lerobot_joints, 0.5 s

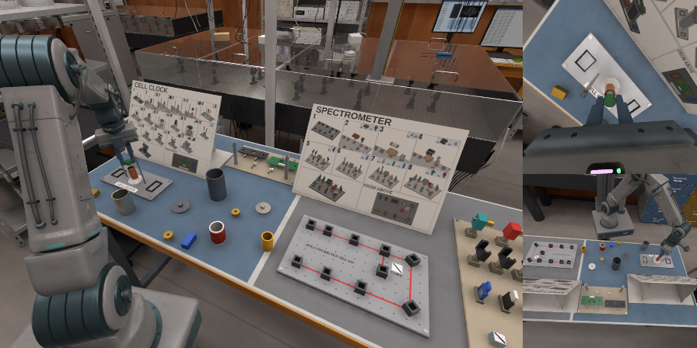R joints -23 29 7 94 -4 57 -6, 525 258 101, 1 1 -100, 61 -79 0, 22. Torso joints 494. Base. Camera -78 -333 595, 77 16 -62, 19 -98 -1
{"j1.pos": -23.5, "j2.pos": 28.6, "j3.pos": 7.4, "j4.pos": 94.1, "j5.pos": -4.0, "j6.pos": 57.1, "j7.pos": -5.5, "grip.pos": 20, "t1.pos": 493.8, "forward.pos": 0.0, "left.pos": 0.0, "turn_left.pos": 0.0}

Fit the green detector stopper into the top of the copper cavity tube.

{"j1.pos": -23.6, "j2.pos": 28.9, "j3.pos": 7.3, "j4.pos": 94.3, "j5.pos": -4.0, "j6.pos": 56.6, "j7.pos": -5.1, "grip.pos": 16, "t1.pos": 493.8, "forward.pos": 0.0, "left.pos": 0.0, "turn_left.pos": 0.0}
